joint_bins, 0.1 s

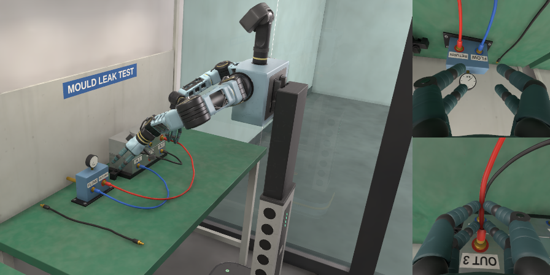R joints 78 20 -107 82 78 -66 -28, 485 -57 132, 7 0 -100, -8 100 -1, 3, tips 19 -8 132, 19 10 132, -19 10 133, -19 -10 133. L joints 63 91 -94 124 27 -49 -13, 453 421 208, 60 22 -77, -28 96 5, 44, tips 18 30 131, 19 -31 131, -19 -30 131, -19 30 131. Torso joints 903. Base. Camera -482 1637 948, 39 -84 -38, -89 -44 7

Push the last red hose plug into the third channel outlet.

127 127 129 123 129 128 124 0 128 128 128 128 128 128 128 128 128 128 128 128 128 127 128 127 128 128 128 102 128 128 128 128 128 128 128 128 128 128 128 128 128 128 128 128
